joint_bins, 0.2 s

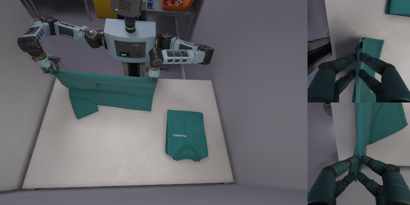R joints 78 107 -52 118 107 -115 16, 281 -458 266, -7 0 -100, 100 0 -7, 1, tips 19 -6 130, 19 11 131, -19 2 130, -19 -15 130. L joints 116 52 -87 128 -59 99 79, 311 147 261, -7 0 -100, 100 1 -7, 1, tips 19 7 131, 19 -10 132, -19 -11 132, -19 6 132. Torso joints 651. Base. Camera 859 75 1056, -43 9 -90, 1 100 9

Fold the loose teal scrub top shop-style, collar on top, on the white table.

124 128 129 127 128 130 129 0 128 128 128 128 128 128 128 128 128 128 128 128 126 124 127 120 123 128 122 0 128 128 128 128 128 128 128 128 128 128 128 128 128 128 128 128
